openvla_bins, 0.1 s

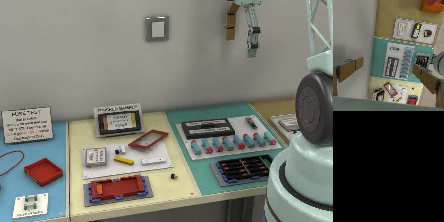R 255 -218 1406, 1 88 48, 23 46 -86, 176. Base. Camera 768, -1 -88 -48

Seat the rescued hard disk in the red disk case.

128 128 128 128 128 128 255 120 128 134
